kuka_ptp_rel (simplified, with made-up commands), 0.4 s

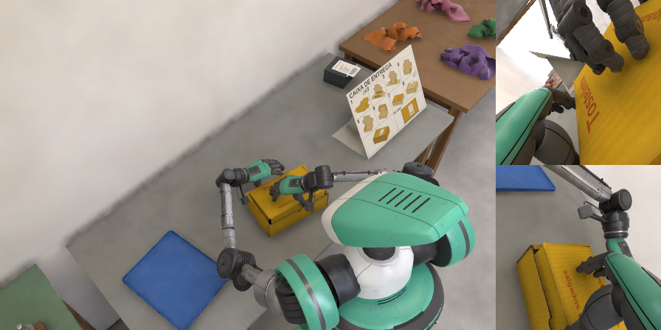R joints 64 31 -64 120 42 -77 30, 448 33 115, 10 -3 -99, 70 72 5, 95, tips 10 -7 124, 22 98 126, 4 107 125, -13 107 122, -28 105 102. L joints 58 21 -40 61 101 -69 -84, 601 27 58, 15 -44 -89, 6 90 -43, 96, tips 15 12 123, 21 -94 127, 4 -106 125, -13 -107 122, -28 -104 102. Torso joints 231. Base. Camera -280 434 1378, 59 -21 -78, -42 -90 -7

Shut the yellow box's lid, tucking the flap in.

R: PTP_REL {A1 -2.50, A2 0.30, A3 -0.13, A4 0.57, A5 -0.87, A6 -0.04, A7 3.66}
R: GRIP(96.0)
R: SET_thumb({thumb_x 4.7, thumb_y -5.0, thumb_z -1.2})
L: PTP_REL {A1 0.01, A2 -0.02, A3 0.00, A4 -0.07, A5 0.02, A6 -0.01, A7 -0.04}
L: SET_index({index_x 0.1, index_y -1.0, index_z -0.1})
